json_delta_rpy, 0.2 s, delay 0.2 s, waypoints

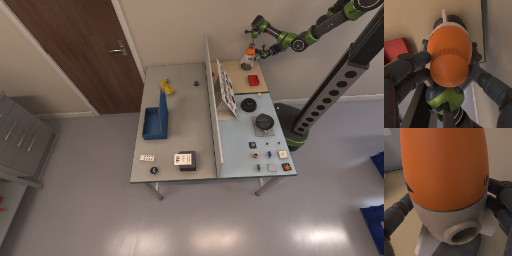R 603 -4 933, 94 23 -26, 23 -97 0, 79, tips 0 -47 145, 12 49 146, -12 50 146. L 610 -2 1036, 0 1 -100, 21 -98 -1, 44, tips 0 32 145, 12 -29 146, -12 -29 146. Base. Camera 351 1461 2003, 29 -44 -85, -88 -47 -5

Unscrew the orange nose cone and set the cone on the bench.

{"right": {"position": {"x": 0.1, "y": 0.3, "z": 0.2}, "rotation": {"roll": -0.2, "pitch": -0.1, "yaw": 0.5}, "grip": 0.51, "thumb": {"thumb_x": 0.0, "thumb_y": 27.9, "thumb_z": -3.9}, "index": {"index_x": 0.0, "index_y": -24.2, "index_z": -2.1}, "middle": {"middle_x": 0.0, "middle_y": -22.7, "middle_z": -1.1}}, "left": {"position": {"x": 1.4, "y": -1.0, "z": 0.7}, "rotation": {"roll": -0.8, "pitch": -0.2, "yaw": -56.2}, "grip": 0.34, "thumb": {"thumb_x": 0.0, "thumb_y": -1.4, "thumb_z": -0.2}, "index": {"index_x": 0.0, "index_y": -0.1, "index_z": -0.1}, "middle": {"middle_x": 0.0, "middle_y": 0.2, "middle_z": -0.1}}, "base": {"forward": 0.6, "left": -0.6, "turn_left": 0.0}}
